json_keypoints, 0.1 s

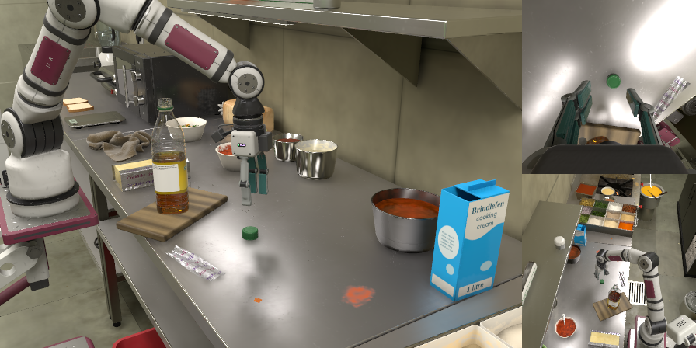R 699 -375 106, 3 -3 -100, -76 -64 0, 58. Camera 205 -1295 545, 46 81 -36, 87 -49 -1
{"arm": {"points": [695.6, -371.6, 225.5, 729.0, -350.2, 105.7, 669.2, -400.6, 105.5]}}

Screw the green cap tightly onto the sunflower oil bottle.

{"arm": {"points": [688.3, -384.0, 208.6, 718.7, -359.6, 88.5, 658.8, -410.0, 88.6]}}
